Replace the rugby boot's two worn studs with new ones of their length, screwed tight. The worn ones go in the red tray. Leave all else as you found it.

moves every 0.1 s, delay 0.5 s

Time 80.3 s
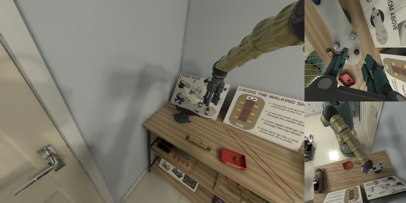C535 R595616413500600500598500522050e576498310

hold
hold
hold
R500504500500501500492
R500509501500503500476
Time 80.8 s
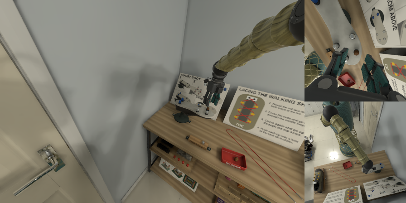C535 R596616413500600500598500522050e576498310

R500515503500504500500
R500519503500505500500
R500520502
R500516500
R500510500
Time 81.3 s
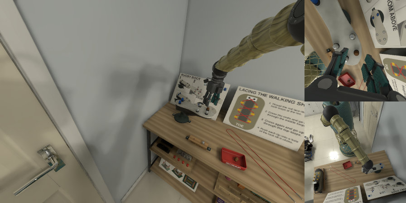C534 R595617413500600500598500521050e576499311

R500507500
hold
hold
R500499499500501500474
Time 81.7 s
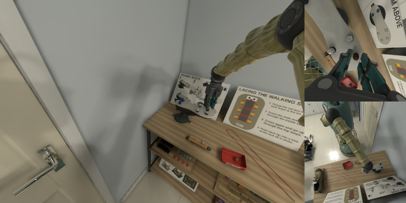C535 R596625414500600500599500515026e575503314

hold
hold
hold
hold
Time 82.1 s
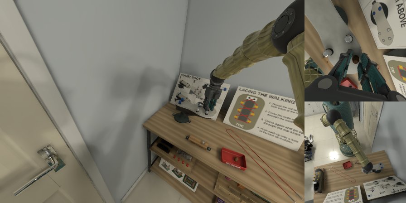C535 R596628414500600500599500516026e575504315

hold
R499500500500475500500e518501496
R500500500500450500500
R500500500499440501500e539504492
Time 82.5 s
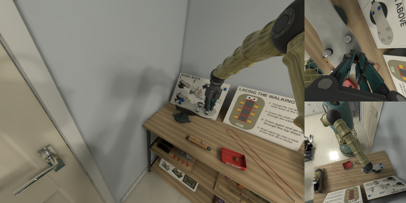C535 R596628414500600500599500515013e575504315

R500500500499440500500
R500501500499441500500e538509492
R500501500499441501500
R500501500499441501500
R500501500499440500500e533514494
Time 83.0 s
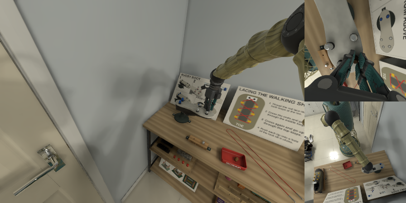C535 R596628414500600500587500549013e582504314

R500501500499441500500
R500501500498441501500e531518496
R500502500498442500500
R500502500499444500500e526519497
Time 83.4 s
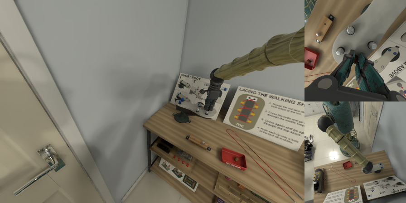C535 R596628414500600500516500599013e597508311

R500502500499444500500
R500502500499444500500e522520497
R500502500499444500500
R500502500498445500500
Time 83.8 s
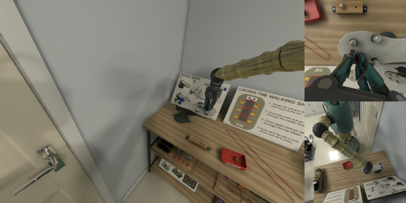C535 R596627414500600500432500573013e611514309

R500502500498446500500e516518499
R500502500499446500500
R500503500499446500500e515519499
R500503500499446500500
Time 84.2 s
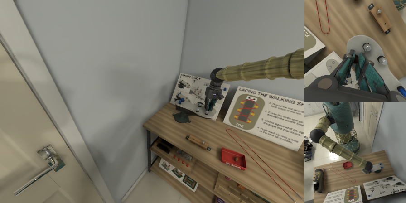C535 R596627414500600501400500497013e621521307

R500503500499447500500
R500503500499447500500e510516500
R499503500499448500500e514523500
R500503500499449500500e513523500
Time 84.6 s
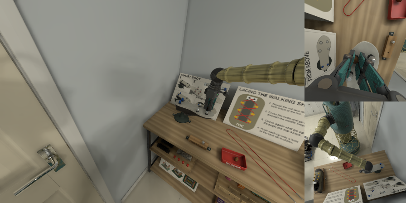C535 R596627414500600500435500424013e628529306

R500503500499449500500
R499503500499449500500e506514501
R499503500498448500500
R499503500498448500500e506517501
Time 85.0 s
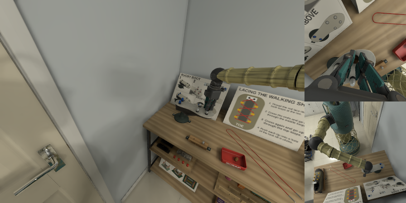C534 R596627415500600501510501400013e633535305

R498504500499449500500e513535501
R498504500499452500500e518553500
R499504500499470501500e511538501
Re504516500
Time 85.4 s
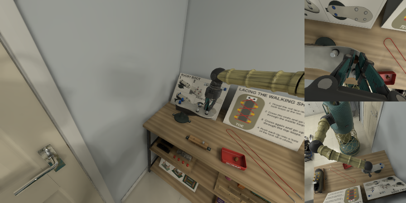C534 R596627415500600501577501436013e638542305

R498504500500499500500
hold
R499504500499500500514
R499504500499500500509
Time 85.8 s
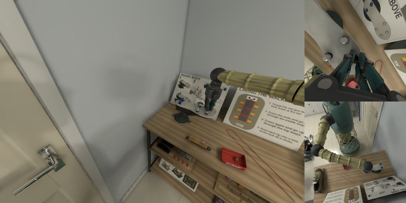C535 R596627414501600500600499507013e643556305

hold
hold
R499499499500504500500
R498499500501523500500e492472500
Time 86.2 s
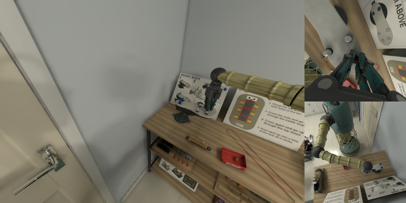C534 R596627415500600501599500516013e644559305

R498500500501543500500e480442500
R499497499501552500500e469430502
R500497499501554500500e465438503
R501497499500554500500
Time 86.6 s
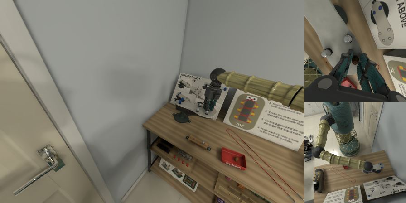C535 R596628414500600500599500516022e643560305

R502497499500554500500
R501499500501554500500
R500499500501554499500
R498499500500553499500e483485503
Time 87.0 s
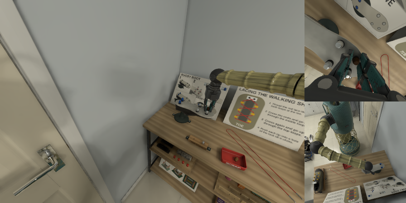C535 R596629415500600500593500463022e636540306

R499499500500555500500
R500500500501556500500
R500499500501556499500
R499499500501556500500e477484504
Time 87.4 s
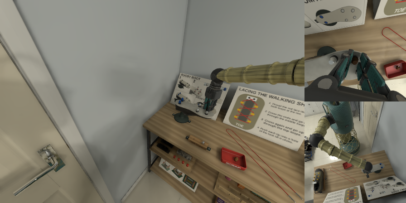C535 R596628414499600500536500407022e626527306

R499499500501558500500
R500500499500559500500e474485505
R500499500500559500500
R499499500501559500500
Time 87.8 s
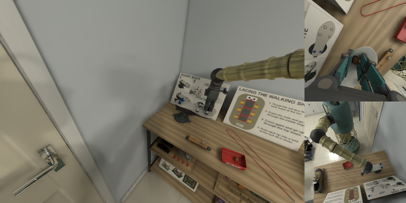C535 R596628414500600500456500410022e618519307

R499499500501559499500
R499499500500559500500e467490506
R500499500500560500500
R500499500501559500500
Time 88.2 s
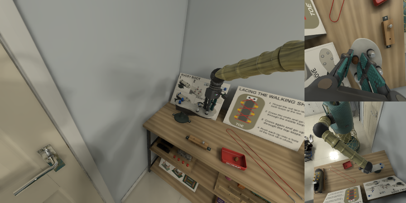C535 R596628414500600500403500476022e607512309

R499499500501559499500e465495507
R499499500500555500478
R500500500500534500500
R500500500500512500500
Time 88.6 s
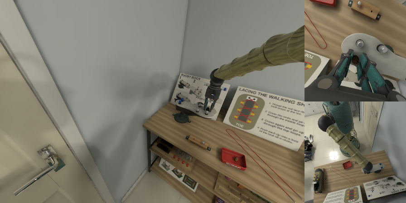C535 R596628414500600500421500561022e593507312

hold
R500500500500495500500
R500500500500475500500
R500500500500453500500
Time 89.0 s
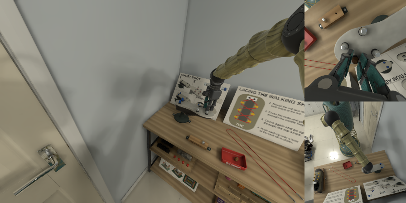C535 R596628414500600500497500600018e579504315

R500500500499442500500
R500500500499441500500e538507493
R500500500499441500500
R500500500499440501500
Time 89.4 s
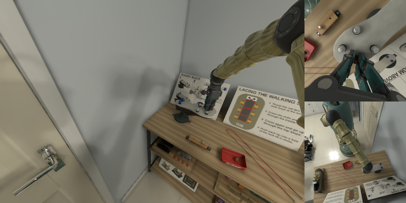C535 R596628414500600500505500600013e577504315

R500500500499441501500
R500500500499441500500e534514494
R500500500499441500500
R500500500499441500500
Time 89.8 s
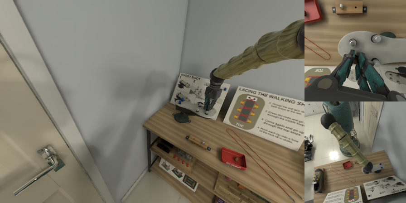C535 R596628414500600500433500574013e590506312

R500500500499442500500
R500500500499444500500e526519496
R500500500499444500500
R501500500499444501500
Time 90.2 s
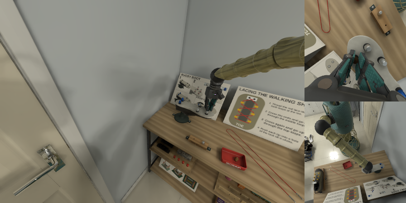C535 R596628414500600500400500493013e605511310

R500500500499444500500
R500500500499446500500e518518498
R500500500499446500500
R501500500499446500500
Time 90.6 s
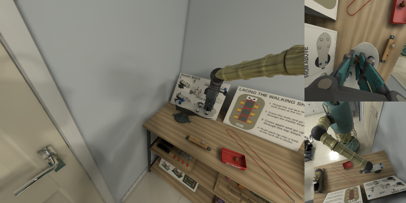C535 R596627414500600500442500418013e617518308

R500500500499446500500e513517499
R500500500499447500500
R500500500499446500500e516523499
R499500500499445500500e527545499
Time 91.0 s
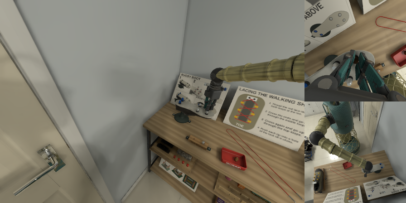C535 R596627414500600500523500403013e625525306

R499500500499449500500e530558499
R500500500499470501500e518539499
hold
R499500500500499500500
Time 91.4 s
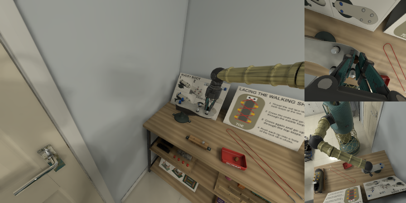C535 R596627414500600501586501450013e631532305

hold
R500500500500500500514
R500500500500500500509
hold
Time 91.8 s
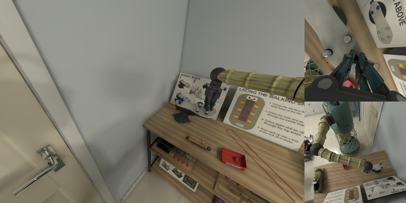C535 R596627414500600500599500515013e640550305

hold
R499500500500505500500
R499500500500524500500e490478501
R498500500500543500500e475451502
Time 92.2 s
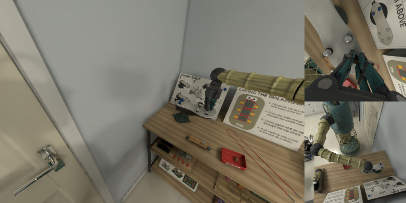C535 R596627414500600500599500516017e641551305

R498498499500551500500e465441503
R500497499501553499500
R502498500501554499500
R502501500501554500500
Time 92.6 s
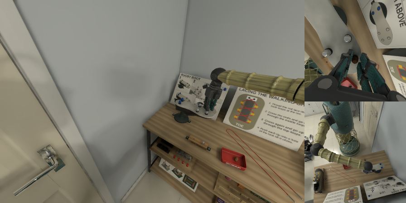C535 R596627414500600500599500513022e641550305

R500500500501554500500
R498499500500554500500e484485503
R499498500500554500500
R500500500501554500500e482485503
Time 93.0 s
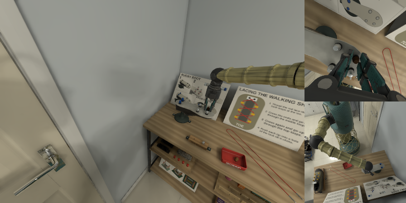C535 R596627414500600500584500445022e630530306

R500500500501556499500
R499499499500556499500
R499498500501556500500e477484504
R499500500501558500500
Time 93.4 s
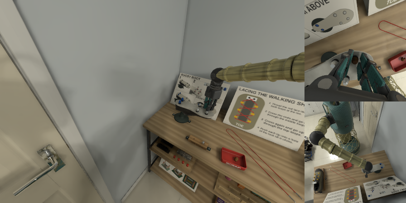C535 R596627414500600500516500401022e623523307

R500500500501559500500
R499499500500559500500e471487505
R499499500500559500500
R500500500500559500500
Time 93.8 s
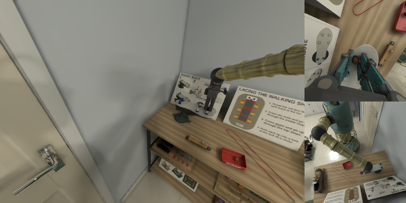C535 R596627414500600500438500422022e613516308

R500500500501559499500
R499499500501558499500
R499499499501559500500e467494507
R500499500500559500500
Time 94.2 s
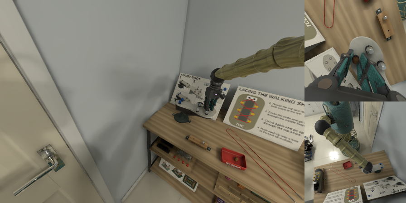C535 R596627414500600500400500499022e601509310

R500500500500555500478
R499500500500534500500
R499500500500512499500
R500500500
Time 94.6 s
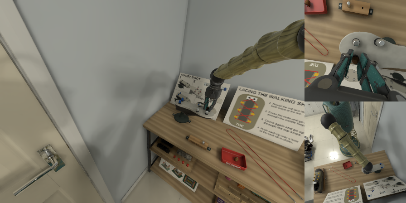C535 R596628414500600500437500578022e586505313

R500500500500495500500
R500500500500474500500
R500500500500453500500e532501493
R500500500499443501500
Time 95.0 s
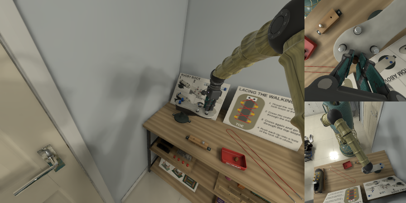C535 R596628414500600500506500600015e574504316

R500500500499440501500
R500500500499440500500
R500500500499441500500e537509493
R500500500499441500500
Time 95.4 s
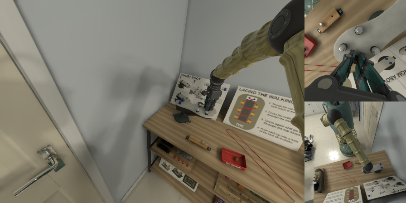C535 R596628414500600500491500600013e575504315

R500500500499441501500
R500500500499441500500
R500500500499442500500e531517495
R500500500499442500500
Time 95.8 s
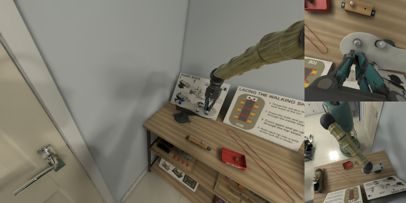C535 R596628414500600500417500556013e591506312

R501500500499443500500
R500500500499443500500
R500500500499444500500e524519497
R500500500499445500500
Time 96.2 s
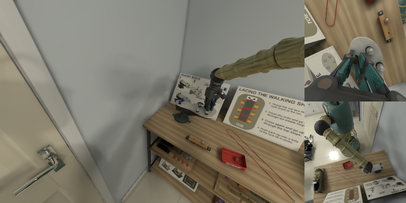C535 R596628414500600500404500471013e605511309

R501500500499446500500
R501500500499446500500e517517498
R500500500499446500500
R501500500499446500500e515518499
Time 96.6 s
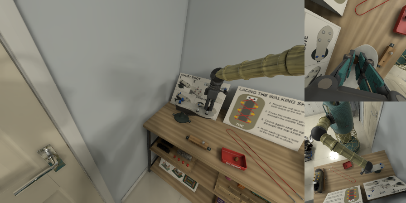C535 R596627414500600500461500408013e617518307

R500500500499446500500
R500500500499447500500e514519499
R499500500499446500500e523536499
R500500500499450500500e529551499
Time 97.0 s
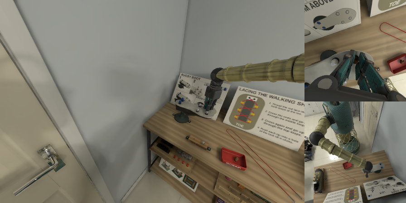C535 R596627414500600500542500409013e626525306

R500500500499469500500e519538499
hold
hold
R500500500500500500500
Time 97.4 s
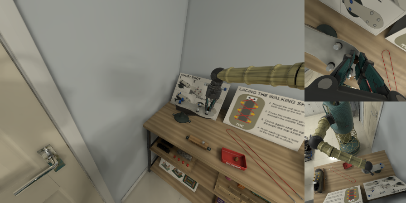C535 R596627414500600501595500468013e632533305

hold
hold
R500500500499501500514
R500500500499501500509
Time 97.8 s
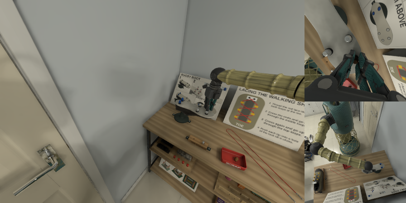C535 R596627414500600500599500516013e640547305

hold
hold
hold
hold
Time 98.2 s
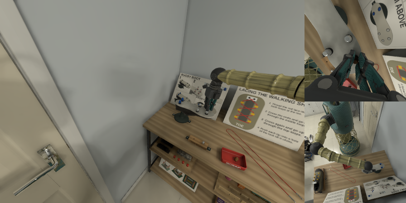C535 R596627414500600501599500517013e640547305

R499500500500500500505
hold
R500500500500503500500
R499500499501522500500e491480501
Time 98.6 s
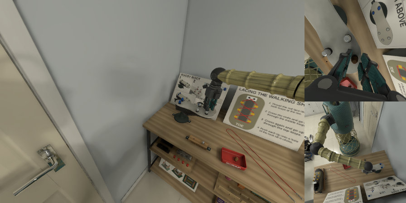C535 R596627414500600500599500516027e640547305

R499500499501541500500e475453502
R499497500501550499500e472453502
R500497500501554499500
R501500500501554500500
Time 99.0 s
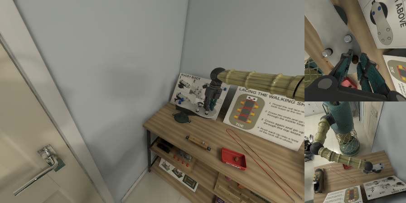C535 R596627415500600500599500516022e639547305

R502501500501554500500
R499499500501554500500
R497498500500554500500e485486502
R499499500500553500500
